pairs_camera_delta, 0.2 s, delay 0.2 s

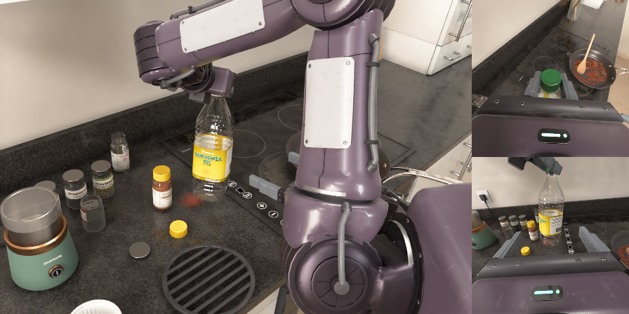R 79 24 843, -72 -33 61, 69 -37 62, 110. L -35 -147 902, 27 2 96, 94 23 -26, 35. Camera 1600, 8 -82 -57

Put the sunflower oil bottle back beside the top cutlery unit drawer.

R: position x=+0 y=+0 z=+0 | L: position x=-65 y=-38 z=+48 rotation rx=+3.8 ry=-16.7 rz=-10.0 grip=-9
